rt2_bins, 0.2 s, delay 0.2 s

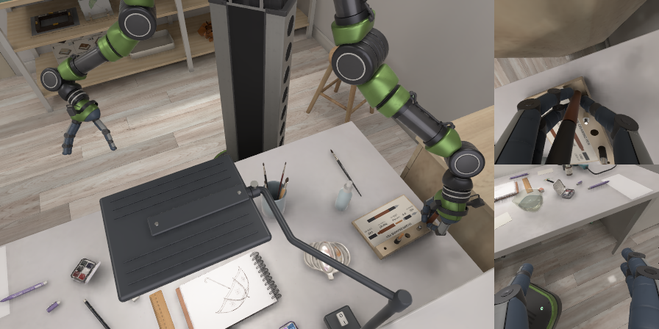R 380 -369 94, 66 35 -67, 45 -89 -3, 126, tips 0 -75 146, 12 74 147, -12 74 147. L 226 668 45, -12 -4 -99, 93 36 -12, 5, tips 0 13 144, 12 -13 146, -12 -6 146. Base. Camera 829 384 922, -55 -25 -80, -38 93 -3

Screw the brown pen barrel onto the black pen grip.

0 128 128 128 128 128 128 0 128 128 128 128 128 128 128 128 128 129 128 139 128 128 128 255 128 128 128 128 129 128 128 128 128 128 128 128
